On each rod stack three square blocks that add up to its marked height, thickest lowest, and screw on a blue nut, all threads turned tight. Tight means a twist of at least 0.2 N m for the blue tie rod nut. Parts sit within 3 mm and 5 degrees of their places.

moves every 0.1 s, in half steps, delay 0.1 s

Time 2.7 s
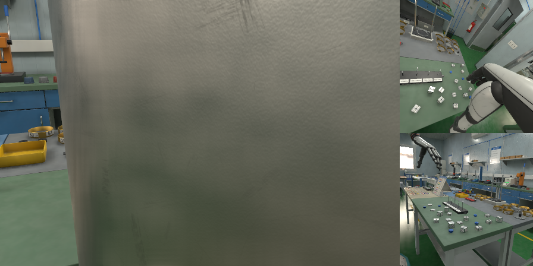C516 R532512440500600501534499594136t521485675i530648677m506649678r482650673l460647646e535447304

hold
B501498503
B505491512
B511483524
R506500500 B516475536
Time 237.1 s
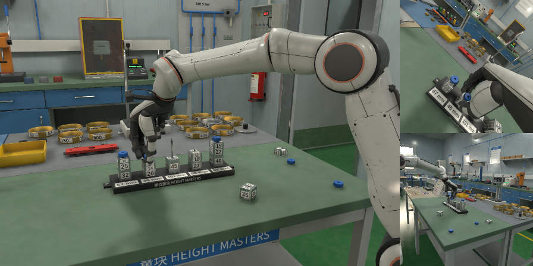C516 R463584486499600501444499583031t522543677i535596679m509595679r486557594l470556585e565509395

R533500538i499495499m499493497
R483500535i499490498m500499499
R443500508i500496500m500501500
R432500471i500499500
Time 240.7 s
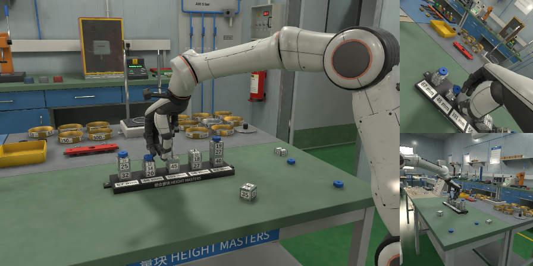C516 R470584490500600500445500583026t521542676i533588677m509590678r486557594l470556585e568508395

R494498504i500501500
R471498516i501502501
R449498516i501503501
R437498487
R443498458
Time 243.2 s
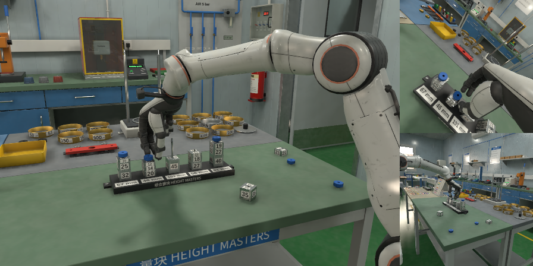C516 R462585492500600500445500583028t517540677i533589677m509590678r486557594l470556585e561512399

R470496440t508506500
R508498450t508509499
R541496489t502502500
R556496524
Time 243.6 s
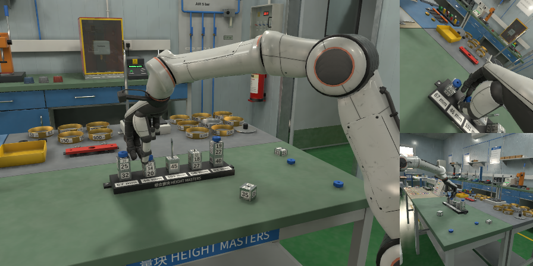C516 R458584482500600501444499583028t522543676i533590678m509595679r486557594l470556585e563510395

R569500543t499499500m499492498
R554500536t499499500m499489497
R514502523i498492499m500496499
R470500502i498492499m500500501
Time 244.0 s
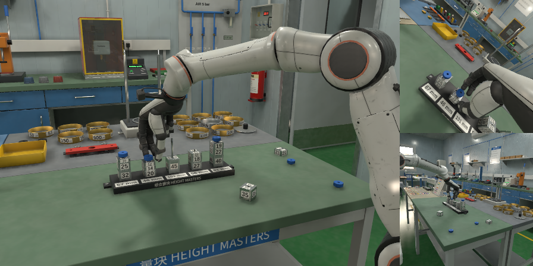C516 R468584489499600500445500583028t522542676i534594678m509589677r486557594l470556585e566509396

R463500489504500498500i499495499m500502501
R479500484506500500500
R495496490i500501500
Ri501502501
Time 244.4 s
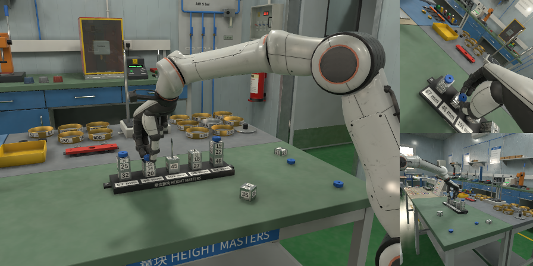C516 R462585488500600502445498583026t522542677i533588677m509590678r486557594l470556585e563510396

hold
hold
R502498498500478500500
R502498498500456500500
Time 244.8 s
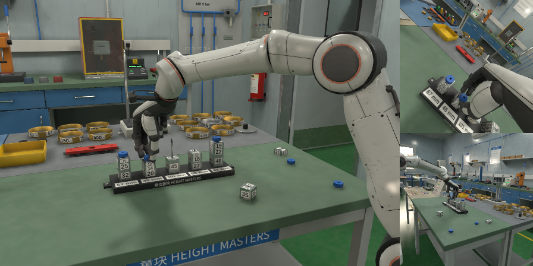C516 R461585487500600502443498582027t522542677i534590678m509591678r486557594l470556585e563510396

R504498500500448500500
R504496500498446500500
R502496502498446502500
R502496502500448502500t500502500i500497500m500498500
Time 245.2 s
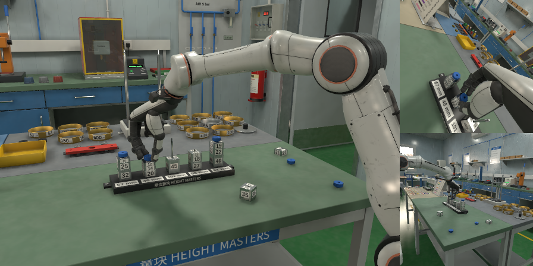C516 R461585487501600503416499554027t522542677i534590678m509591678r486557594l470556585e565511399

R504498500500464502500t500505500i500494500m500495500
R504500498i500494500m500495500
R502502498498500502500t499499500i500494500m500495500
R502500500498506502500t500501500i500498500m500499500
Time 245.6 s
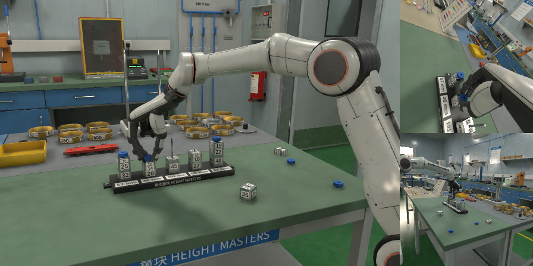C516 R461585488499600503406498535020t521544677i534585679m509586678r486557594l470556585e564512403

R502500500498510500500t501513496i499493497m500495497r500500498l500500499
R504500498500514500500t503529491i497488495m499489495r500500496l500500496
R504500498500524500500t505540483i496481492m499483491r500500496l501500496
R502498500500532500500t505539485m499483492r500500496l501501496
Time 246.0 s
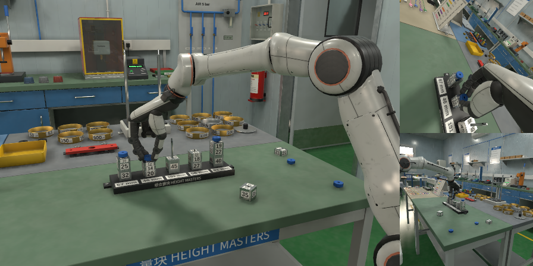C516 R461585487499600502410499543016t521547676i534583678m509585677r486557591l470556582e564512402

R502498500500542500500i496481493m499482492r500500496l501501496
R502498500502548500500t507538485r500500496
R502498500502552500500r500501496l500501497
R504498500502554500500t509538485r500501496l500501497
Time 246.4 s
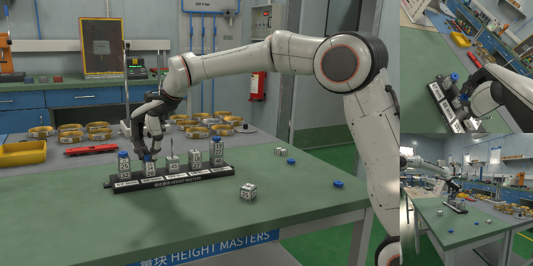C516 R461585487499600501432498574015t518547676i534582678m508585678r486558586l470557577e564510397

R504500500502556500500
R504500500500556498500t510538485r499501496l500501497
R504500500500556498500
R504498500502556498500
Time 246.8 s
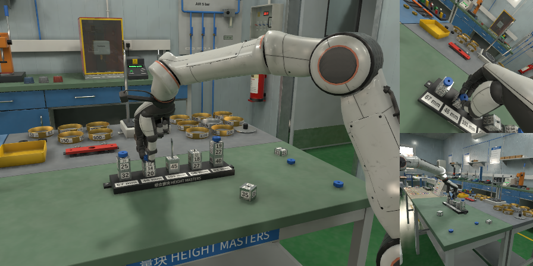C516 R461585487498600501463498593015t517548676i534582678m508585678r486559582l469558574e562511396

R504498502502556498500t513537485m499481491r500502498l500501499
R504498502500556498500
R504498500498556498500
R506498500498558498500
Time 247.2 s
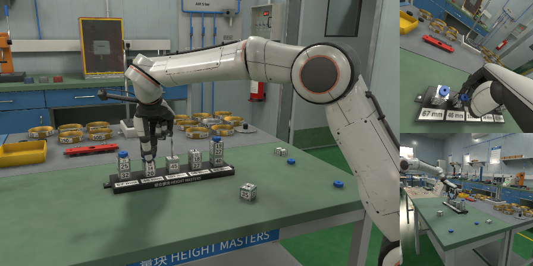C516 R461585487498600502503498600014t516548676i534582678m508585678r486560580l469560573e554514397

R506498500500554498500t515538484i496482492r499501500
R506500500500550498500
R506500500498536500500t517538485
hold
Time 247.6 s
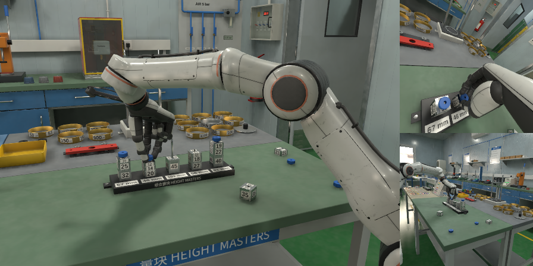C516 R460585488498600503541498591013t518548676i535580677m508586678r485561580l469560573e542524401

hold
Rt513533487i496486494m500482491
Rt506516496i498494498m500491497
Rt499500500i500501500m499500500
Rt500499500m500501500
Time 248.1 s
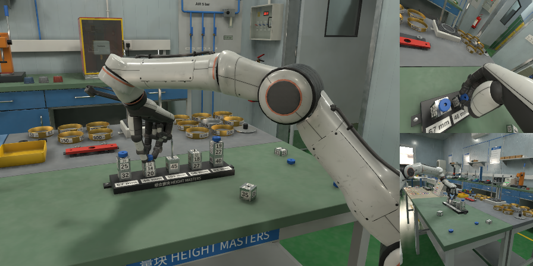C516 R461585488499600503542498591016t518547676i536580677m508586678r485561580l469560573e541525401

Rt500499500i500502500m500502500
Rt500500499i499501499m500503500
Rt500498499i500503499m500504500
Rt501495499i500509500m501506500r500499502l501497504
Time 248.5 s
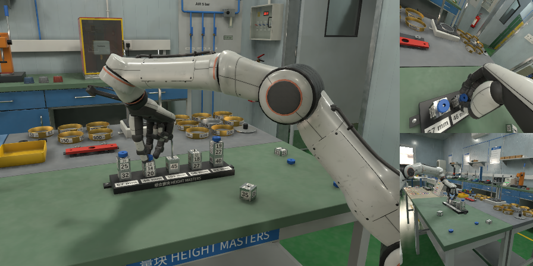C516 R461585488499600503543498590021t518544676i536584677m507589678r485561580l469560573e542525402

Rt503495500i500511501m501504500r500497509l500498504
Rt503497501i498507501r500498506l500499506
Rt502498501i498503501m501502500l501499503
R502490498i499501501r500500503l502497505
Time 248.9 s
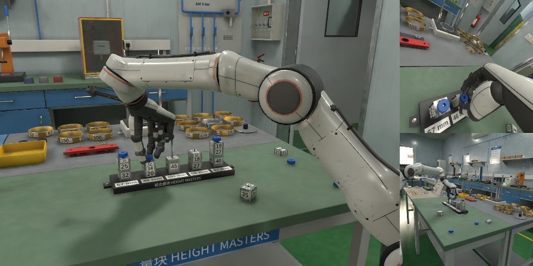C516 R461585488499600502543498590034t521539676i534594678m508593678r485558587l468558578e541525402

R502478498l502498505
R504456500r500500503l501499504
R506436500r500500503l500500502
R520422505500494500500r500500503l500500502
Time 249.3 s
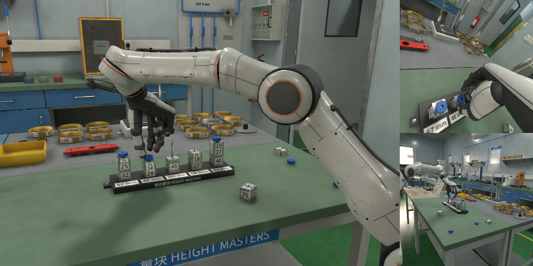C516 R462577488499600502543498590036t521538677i534595678m509595678r486558591l470555583e541525402

R537418511500488500500
R561428518500482500500r500499502
R581448522500474500500
R594472527500470500500
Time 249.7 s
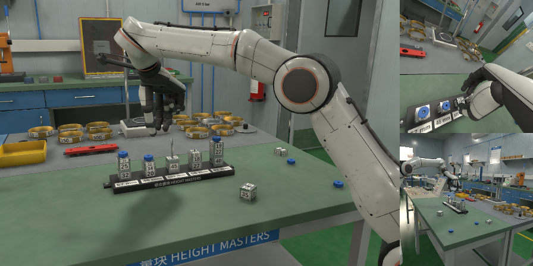C516 R474563491499600502530498595036t521538677i534595678m509595678r486557594l470555585e553516399

R600486529500470500500
R602496529500468500500
R604498529500468500500i500501500
R604498529500468500500t500499500m500501500
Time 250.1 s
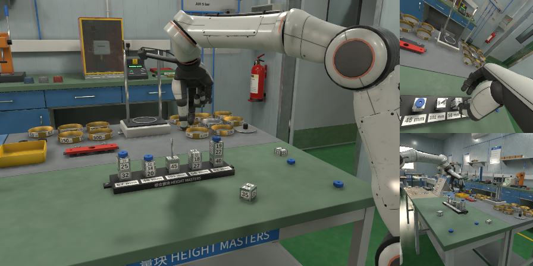C516 R495561498500600501506499600036t521538677i534595678m509595678r486557594l470555585e572506392

R602496529500470502500
R602496529502470502500
R604496529502468500500
R604498531500468500500
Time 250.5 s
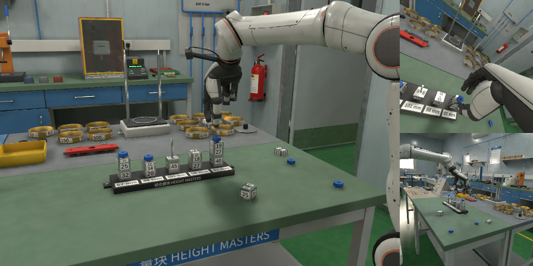C516 R514561503499600501484499599038t521537677i534596678m509596678r486557594l470555585e582503387

R600498531500470502500
R602498531500470500500
R602496529502468500500
R602502529500468500500
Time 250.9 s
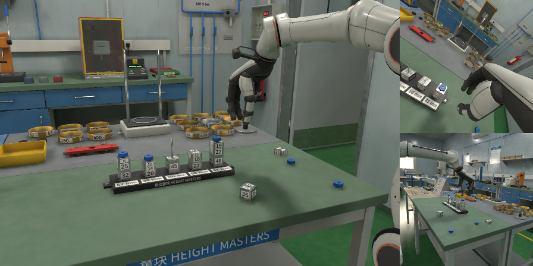C516 R536561510499600501461499592038t521537677i534596678m509596678r486557594l470555585e588502384

R600506529500470500500
R598520529500470500500
R594536529500470500500
R586556526500472500500
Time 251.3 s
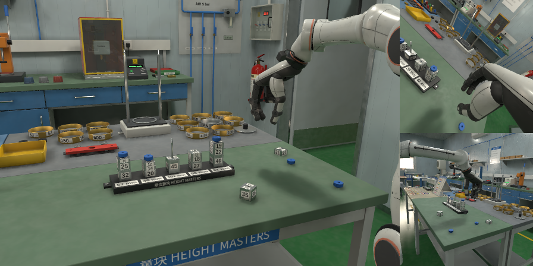C516 R560566517499600501438499578038t521537677i534596678m509596678r486557594l470555585e592503392

R581568524500474498500
R571576519500478498500
R563584517498482498500
R547582513500486500500
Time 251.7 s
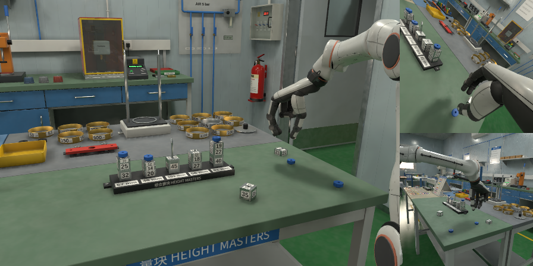C516 R574580522499600500426499567038t521537677i534596678m509596678r486557594l470555585e595506400

R533578508500490500500
R518560501500494498500
R506538498
R500514498
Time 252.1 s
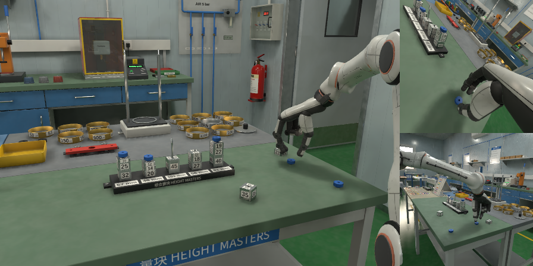C516 R581596523500600500421500562038t521537677i534596678m509596678r486557594l470555585e598509408

R500504498
hold
hold
hold
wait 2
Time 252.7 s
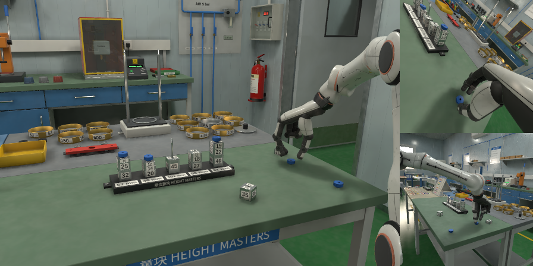C516 R581596523500600500422500562038t521537677i534596678m509596678r486557594l470555585e598509408

R498496498
hold
R498498498
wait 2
R502502498
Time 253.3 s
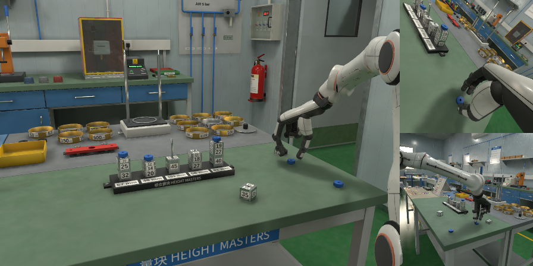C516 R580596523500600500422500562038t521537677i534596678m509596678r486557594l470555585e598509407

R502510496
R502518494
R502522494
R502520496
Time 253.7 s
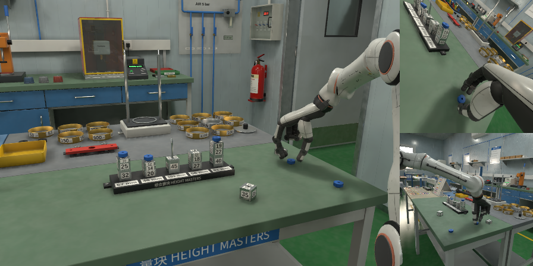C516 R581599523500600500422500562038t521537677i534596678m509596678r486557594l470555585e598509408

R500514498
hold
R500500498
hold
R500500498t500506500i500493500m500494500
Rt500512500i500488500m500488500
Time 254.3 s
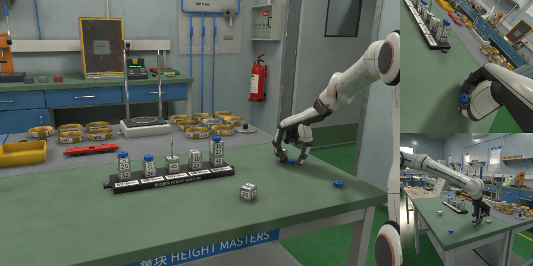C516 R581602523500600500422500562038t521537677i534596678m509596678r486557594l470555585e598509408

Rt501505499i499497499m500498499
R500502498t501512497i499494498m499495498r500501497l501501497
Rt502518495i498491497m499493497r500500496l501501496
Rt502518496m499490498r500500496
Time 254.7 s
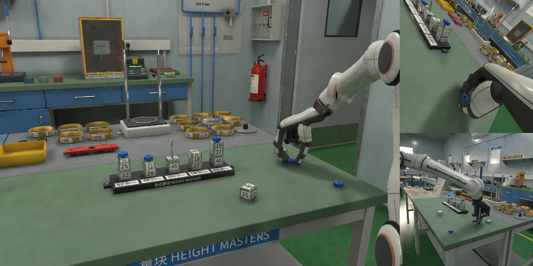C516 R581602523500600500422500562022t521545676i533588678m509589677r486557593l470555584e598509408

Ri499490498r500500496l501501496
Rr500500496
Rt501515495r500501496l501501497
Ri498491497r500501496l500501497
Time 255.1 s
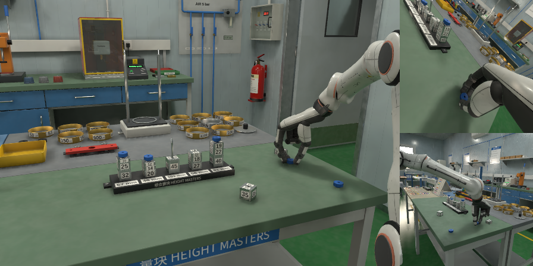C516 R581602523500600500422500562017t521548676i534586678m508586678r486557587l470557579e598509408

hold
Rr500501496l500501497
hold
Rr500501497l500501497
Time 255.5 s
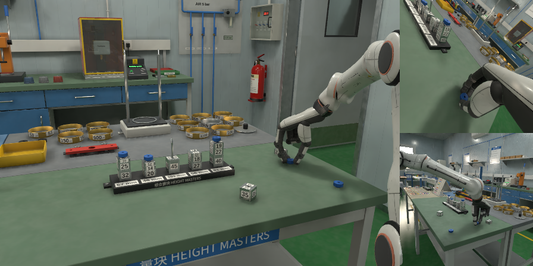C516 R580602523500600500422500562017t521548676i534586678m508586678r486558583l470558575e598509408

hold
R502496498r499502498
R502490498
R494482498
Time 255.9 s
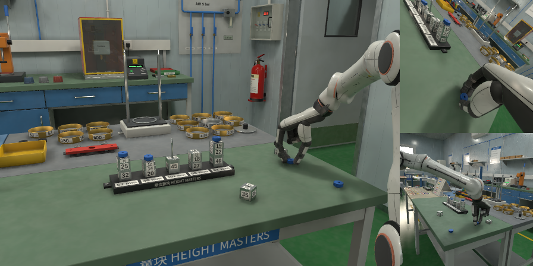C516 R581602523500600500422500562017t521548676i534586678m508586678r486560580l469559573e598509408

R482474495
R465460489500498500500
R447440484500496500500
R431426481500494500500
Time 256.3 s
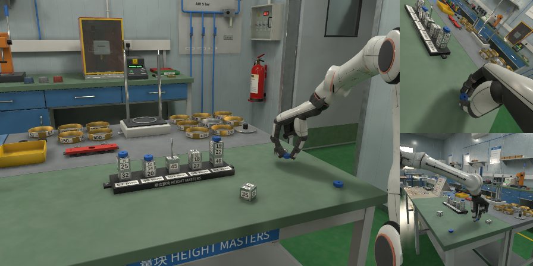C516 R575595521500600500421500561017t521548676i534586678m508586678r485560580l469559572e597508406

R425420479500494500500
R423420478500494500500
R423422478500494502500
R417428476500494502500
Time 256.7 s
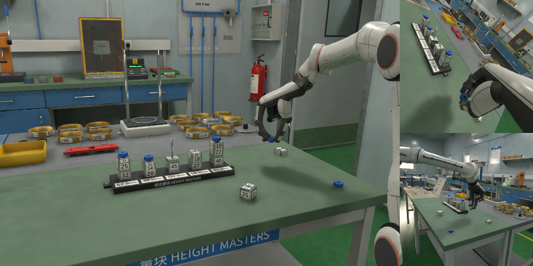C516 R556576517500600500418500557017t521548676i534586678m508586678r485560580l469559572e592506399

R414438476500494500500
R406456473498494500500
R400474473500492502500
R396488471500492502500
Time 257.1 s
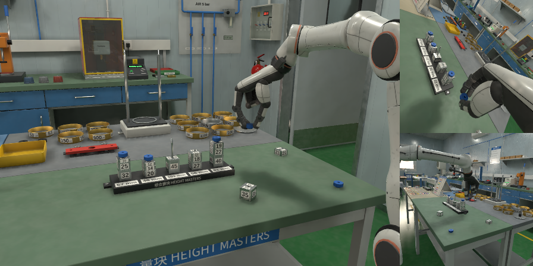C516 R536566511501600500415501553017t521548676i534586678m508586678r485560580l469559572e588505398

R398496471500492502500
R398498473500492502500
R398498473500492502500
R402506473500494502500
